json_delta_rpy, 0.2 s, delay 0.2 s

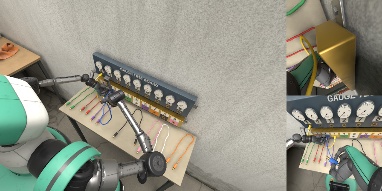R 391 -12 266, -29 67 -69, 87 -12 -48, 2, tips 20 35 106, 19 59 107, 6 45 62, -10 43 56, -22 42 51. L 595 96 97, 30 -95 -1, -3 -3 100, 0, tips 13 -42 103, 17 -66 107, 7 -46 62, -10 -43 56, -22 -42 50. Base. Camera 26 -405 967, 59 24 -77, 48 -88 8

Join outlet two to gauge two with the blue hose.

{"right": {"grip": 0.00}, "left": {"position": {"x": -6.3, "y": -0.4, "z": -2.5}, "grip": 0.01, "thumb": {"thumb_x": -1.2, "thumb_y": 6.0, "thumb_z": 2.0}, "index": {"index_x": -1.0, "index_y": -6.9, "index_z": 1.7}}, "base": {"forward": 0.5, "left": 0.0, "turn_left": 0.0}}
